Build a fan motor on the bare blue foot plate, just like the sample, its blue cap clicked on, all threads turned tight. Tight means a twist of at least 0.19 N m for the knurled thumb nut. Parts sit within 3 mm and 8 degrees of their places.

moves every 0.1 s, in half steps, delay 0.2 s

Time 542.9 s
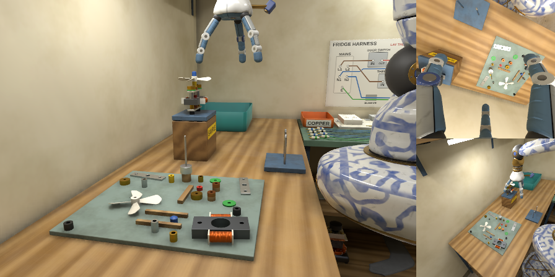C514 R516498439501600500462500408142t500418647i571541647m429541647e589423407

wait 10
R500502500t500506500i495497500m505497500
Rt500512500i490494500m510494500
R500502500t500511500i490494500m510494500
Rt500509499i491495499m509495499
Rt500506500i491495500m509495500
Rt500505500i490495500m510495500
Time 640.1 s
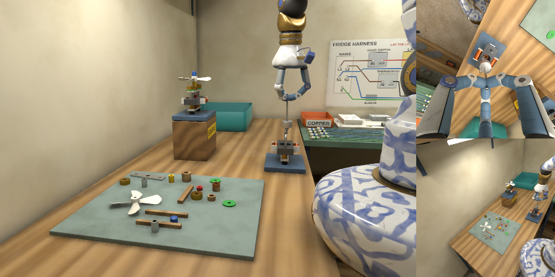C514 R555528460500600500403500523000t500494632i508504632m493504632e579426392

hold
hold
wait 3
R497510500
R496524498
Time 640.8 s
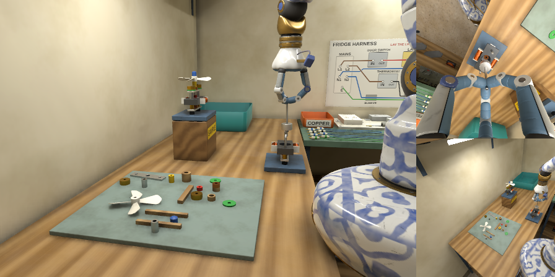C514 R555529460500600500403500523000t500494632i508504632m493504632e579427392

R496536498
R497540500t500511491i483490484m516493487
R497532500
R499520499
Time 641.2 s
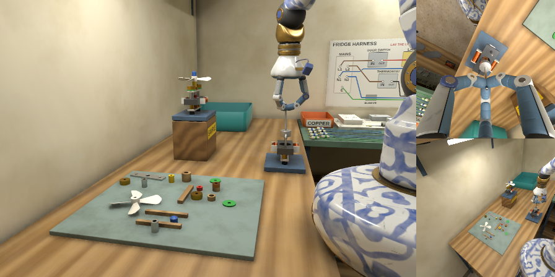C514 R555535460500600500403500523000t500494632i508504632m493504632e578428395

R500508500
hold
hold
hold
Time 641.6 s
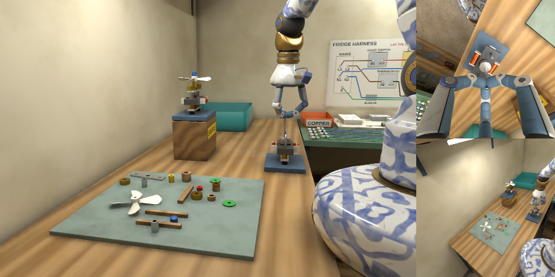C514 R554539460500600500403500523000t500494632i508504632m493504632e577429397

R500502500
R500506500
R500510500
R500510500
R500510500
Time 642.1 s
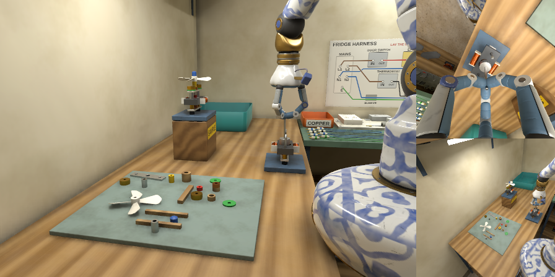C514 R554540460500600500403500523000t500494632i508504632m493504632e577429398

hold
hold
hold
R500508500
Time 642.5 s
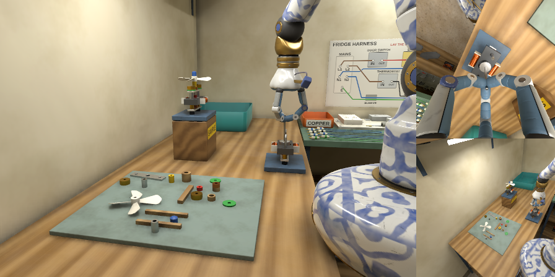C514 R554542460500600500403500523000t500494632i508504632m493504632e576429399

R500516500
hold
hold
Rt500511492i483490483m516494487
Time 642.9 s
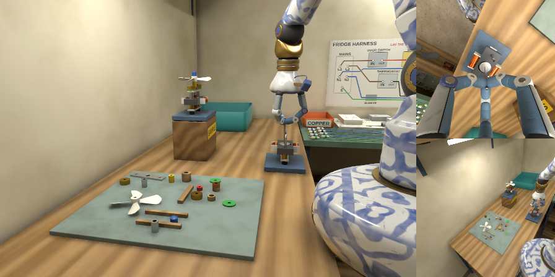C514 R554544460500600500403500523000t500494632i508504632m493504632e576430400

R500500500
Rt500508494i486492488m513495491
R500500500t500503498i495497496m505498497
R500502500t500499500i501500500m499500500
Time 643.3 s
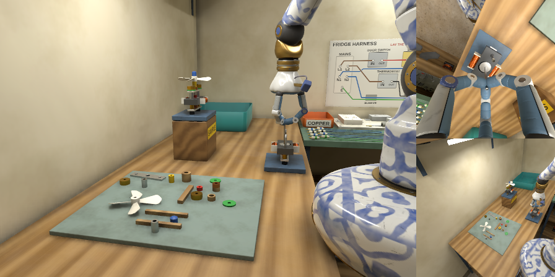C514 R554544460500600500403500523000t500494632i508505632m493504632e576430400

R500500500t500498500i501501500
R500498500t500498500i502501500m498501500
R500496500t500498500i502501500m498501500
Rt500497500i503502500m497502500
R500496500t500497500i502501500m498501500
